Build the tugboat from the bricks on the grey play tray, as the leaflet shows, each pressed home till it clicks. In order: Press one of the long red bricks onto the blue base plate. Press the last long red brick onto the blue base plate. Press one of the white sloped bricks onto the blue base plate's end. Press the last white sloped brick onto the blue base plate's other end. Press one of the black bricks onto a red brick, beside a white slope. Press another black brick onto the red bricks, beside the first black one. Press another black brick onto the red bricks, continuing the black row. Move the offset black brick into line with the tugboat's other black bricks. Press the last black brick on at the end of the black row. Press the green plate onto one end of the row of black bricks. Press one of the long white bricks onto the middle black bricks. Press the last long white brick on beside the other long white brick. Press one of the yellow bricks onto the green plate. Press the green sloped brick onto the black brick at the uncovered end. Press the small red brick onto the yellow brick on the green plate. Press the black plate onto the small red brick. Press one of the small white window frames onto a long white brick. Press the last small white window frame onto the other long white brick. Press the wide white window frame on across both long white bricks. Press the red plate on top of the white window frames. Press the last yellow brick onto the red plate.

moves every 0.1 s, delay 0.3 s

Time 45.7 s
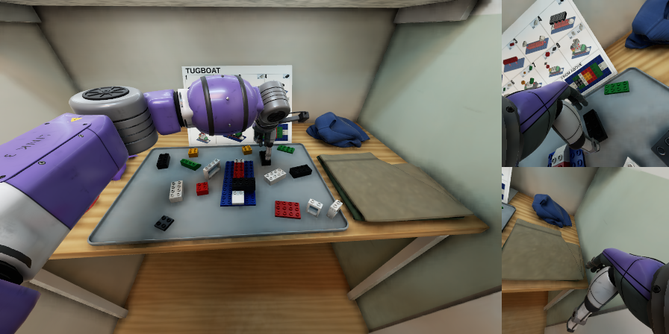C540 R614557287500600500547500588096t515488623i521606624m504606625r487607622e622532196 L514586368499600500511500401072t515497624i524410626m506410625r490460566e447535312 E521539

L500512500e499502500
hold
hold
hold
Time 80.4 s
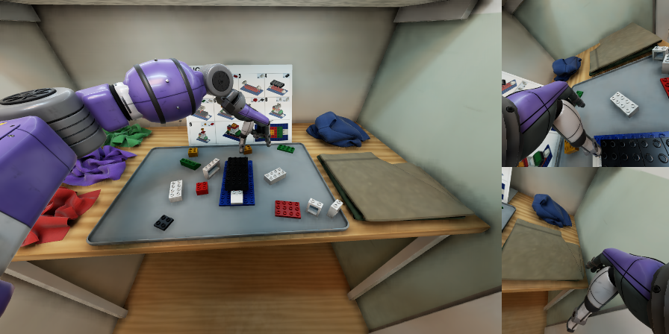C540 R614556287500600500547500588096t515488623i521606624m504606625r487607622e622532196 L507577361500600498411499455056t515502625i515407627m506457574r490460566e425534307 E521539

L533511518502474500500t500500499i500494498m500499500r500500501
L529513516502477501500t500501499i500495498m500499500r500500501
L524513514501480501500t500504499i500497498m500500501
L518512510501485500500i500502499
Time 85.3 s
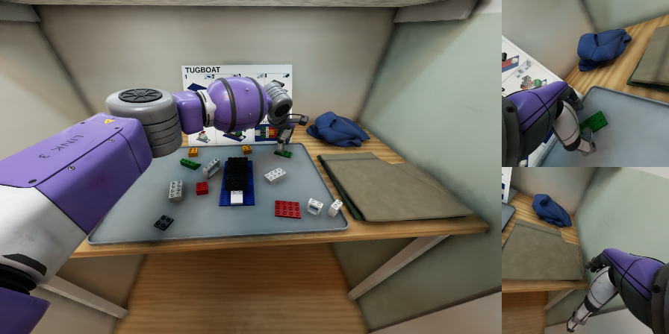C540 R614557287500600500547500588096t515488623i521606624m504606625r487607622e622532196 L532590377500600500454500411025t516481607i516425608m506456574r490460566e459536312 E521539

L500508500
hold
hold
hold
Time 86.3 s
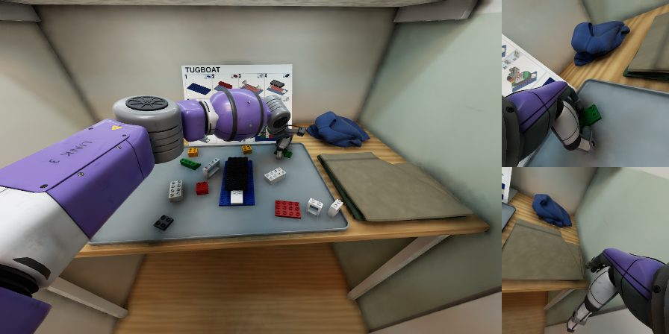C540 R614556287500600500547500588096t515488623i521606624m504606625r487607622e622532196 L532597377500600500454500411022t516479607i517428608m506456575r490460566e459539312 E521539

Lt500499500i500501500
Lt500497499i501504498m500500499
L498497499m500500497r500500498
L496489496500499500500t501496498i501506498
L488482486500496499500m500500497r500500497
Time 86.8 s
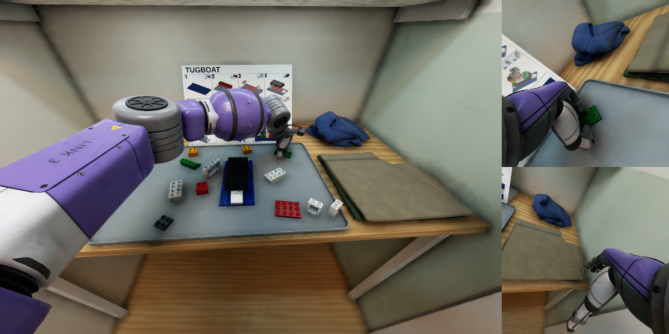C540 R614556287500600500547500588096t515488623i521606624m504606625r487607622e622532196 L532597377500600500454500411016t517476607i517433608m506456575r490460566e459539312 E521539

L478478473499492498500t500495498i501507498m500500497r500499498
L467479462499488498500t499494498i501508497r500499498e451479496
L462479455499486498500
L459480451498485498500t500493497i502509496m500500498r500500498
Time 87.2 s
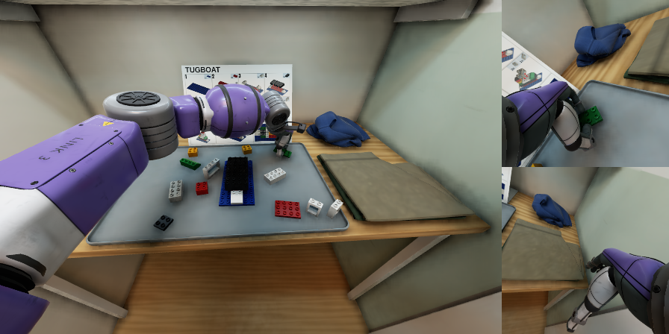C540 R614556287500600500547500588096t515488623i521606624m504606625r487607622e622532196 L530593374500600500456500410015t518475607i517433608m506456572r490460563e455536312 E521539

L459482451498485497500
L459484451498485497500t500492496i502510495m500500498e457491485
L460488452498486498500e463490485
L463492455498487499500t500490496i501511495m500500498r500499498
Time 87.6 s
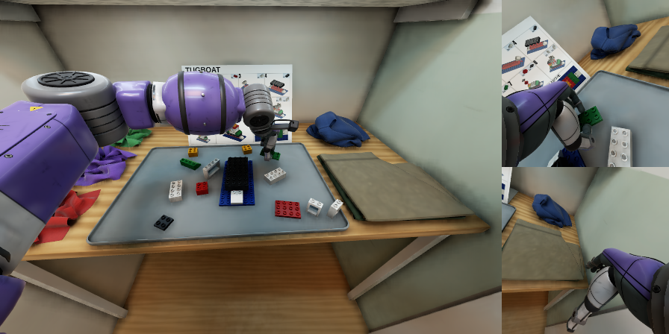C540 R614556287500600500547500588096t515488623i521606624m504606625r487607622e622532196 L515584357504600500473501404015t517475607i517433609m506456569r490459561e435529310 E521539

L468497461499488499500i501512494
L476503471499491499500
L485509482499494500500t500488495i502513494m500499499
L493510492
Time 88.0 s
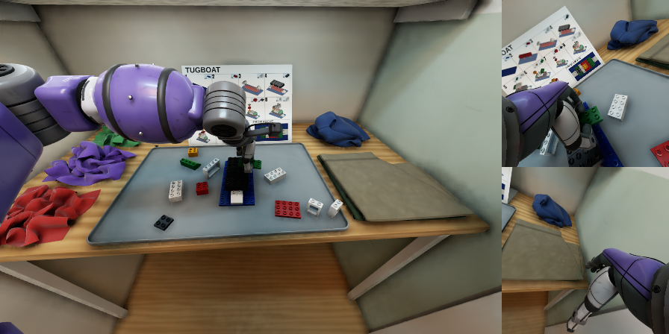C540 R614556287500600500547500588096t515488623i521606624m504606625r487607622e622532196 L499579337508600500493501400015t517475607i518433609m506456567r490459560e418526303 E521539

L497506497499499500500t501487494i503514493m500499499r500499499
L500502499499500500500
Lt501486493i503515492m500500498r500499498
L500500500
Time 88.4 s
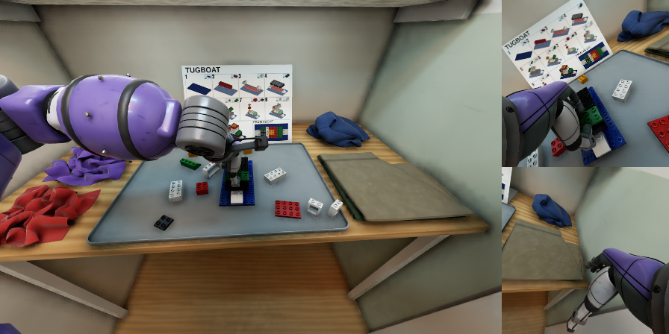C540 R614557287500600500547500588096t515488623i521606624m504606625r487607622e622532196 L492581329509600501503500400016t517475607i517433608m506455565r490458558e412528300 E521539

L499502501499500498500
L498505501498501494500
L499507501498501493500
L499507500
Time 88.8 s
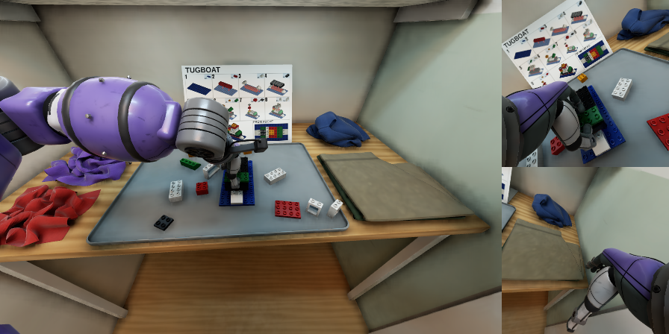C540 R614557287500600500547500588096t515488623i521606624m504606625r487607622e622532196 L492582328509600500503500400016t518475607i518434608m506455563r490457556e412529300 E521539

L500506500
L500506500
L500506500
L500507500
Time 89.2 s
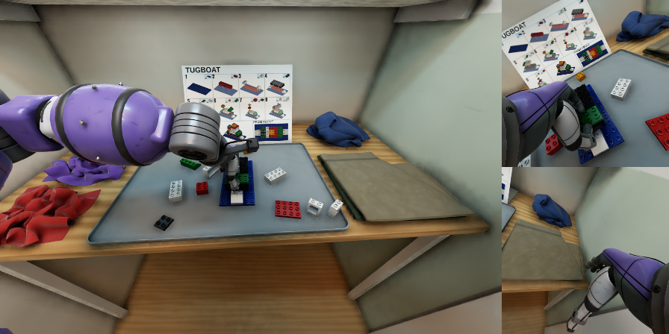C540 R614556287500600500547500588096t515488623i521606624m504606625r487607622e622532196 L492584328516599498502497400016t518475607i517434608m506455563r490457556e409531298 E521539

L500508500
hold
hold
L500503500t500489496i502512496
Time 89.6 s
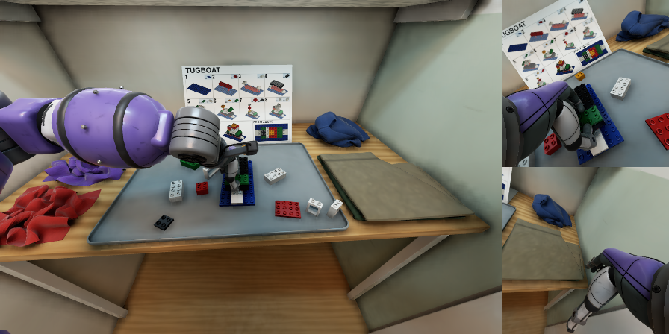C540 R614556287500600500547500588096t515488623i521606624m504606625r487607622e622532197 L492585329517599498502498400016t518475607i518433608m506455563r490457556e409532298 E521539

L500500500t500496499i501504499
L500500500t500501500i500499500
L500499501t500502500
L500493502501500501500t499503500i499498500e503493501
L500487504502500503500t499504500i499496500m500500501r500500501
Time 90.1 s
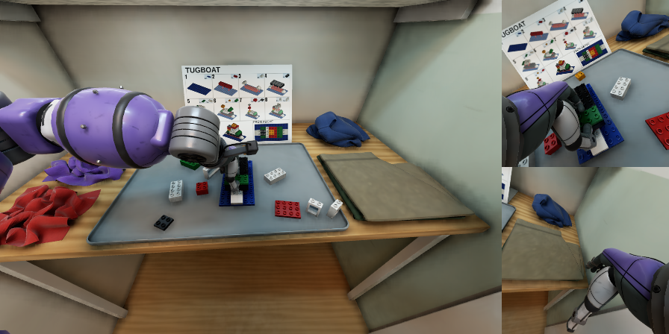C540 R614557287500600500547500588096t515488623i521606624m504606625r487607622e622532196 L492585328516599498502497400016t518475607i518433608m506455563r490457556e408531298 E521539

L501488510504499507500t499504500i499493500m500501505r500502505
L501494516505498511500m500502507r500501505
L501499516505498511500m500501507r500501505
L501502512504499508500m500500506r500501505
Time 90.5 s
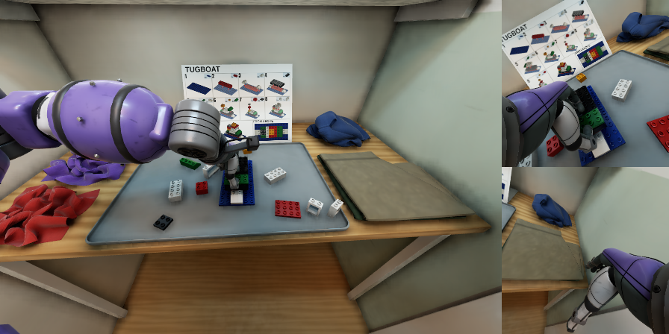C540 R614556287500600500547500588096t515488623i521606624m504606625r487607622e622532196 L491582329515599499502499400020t518478607i517431608m506455563r490457556e409529298 E521539

L500505506502500504500t499500499
L500508502r500501503
L500511500m500500501
L500513499
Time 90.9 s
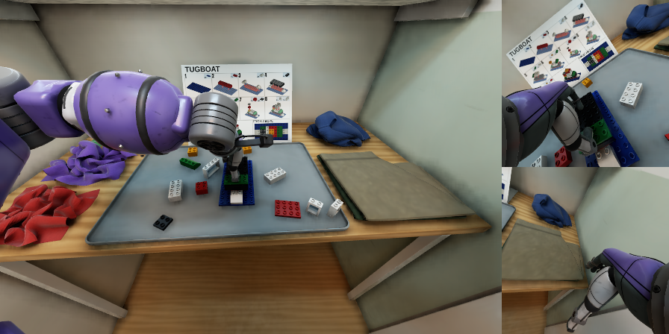C540 R614556287500600500547500588096t515488623i521606624m504606625r487607622e622532196 L491581335501600505504505400025t517481607i517425608m506457572r490459563e416527302 E521539

L499517500t501501501
L499520500t502502501
L499520500
Lt503503502
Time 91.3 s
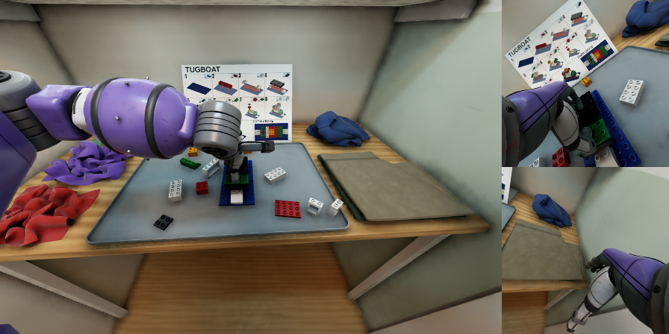C540 R614556287500600500547500588096t515488623i521606624m504606625r487607622e622532197 L491583336500600506503506400024t516480605i517425608m506457574r490460566e417528303 E521539

L499519502t503504503
Lt504505503
Lt503506504
hold
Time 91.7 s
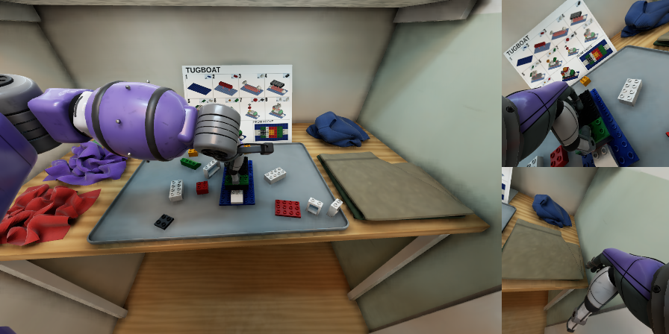C539 R614556287500600500547500588096t515488623i521606624m504606625r487607622e622532197 L492584336501600506503506400022t515478604i517425608m506457574r490460566e417529303 E521539

L499517502t503507504
L499507502e502496501
L499495502t503507504e501492500
L498489500501502501500
L494486498501505501500t501504502
L485487496501512500500t499498499
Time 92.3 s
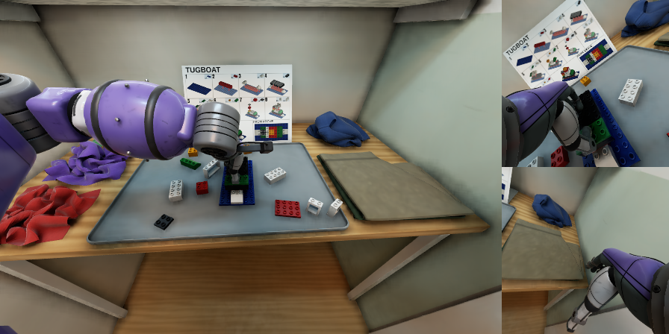C540 R614556287500600500547500588096t515488623i521606624m504606625r487607622e622532197 L491584336501600505503505400024t517480606i517425608m506457574r490460566e416528303 E521539

L478492496500519500500t498496498
L476496496499521500500
L479498497499519500500
L485501497499514500500
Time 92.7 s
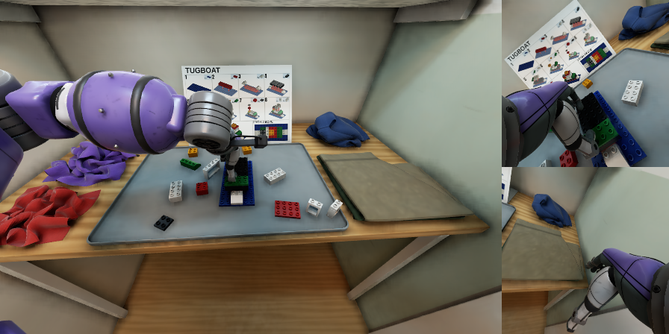C540 R614557287500600500547500588096t515488623i521606624m504606625r487607622e622532196 L488580335500600505495505400029t518485609i517425608m506457574r490460566e411527300 E521539

L489503498500510500500t500499499
L494503499500505500500
hold
hold
